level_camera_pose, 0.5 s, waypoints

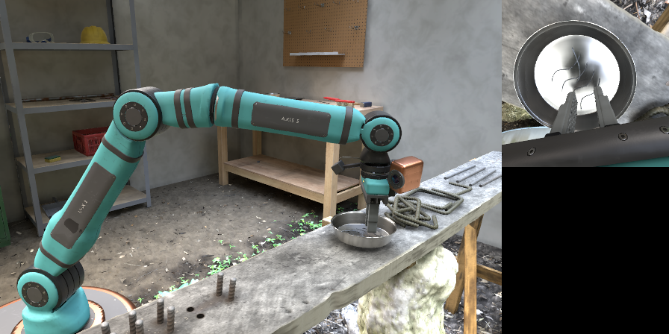R 281 382 840, 0 100 0, 17 0 99, 26. Camera 419, 0 27 96, 100 1 0
R570595460500600500517500599026

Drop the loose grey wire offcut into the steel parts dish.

R565571459500600500517500598081
